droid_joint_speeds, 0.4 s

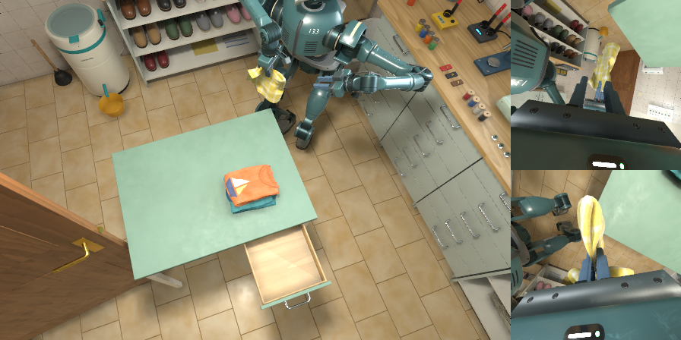R joints 145 10 -118 93 -36 79 -29, 382 -7 1095, 1 1 -100, 100 2 1, 5. L joints 93 86 -68 122 -32 69 131, 327 197 1108, 4 -87 -50, 100 4 1, 30. Torso joints 316. Base. Camera 1194 426 2184, -34 -21 -92, -52 85 0

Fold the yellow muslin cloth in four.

[0.00, 0.00, 0.00, 0.00, 0.00, 0.00, 0.00, 0.94, 0.00, 0.00, 0.00, 0.00, 0.00, 0.00, 0.00, 0.72, 0.000, 0.015, 0.176, -0.346]
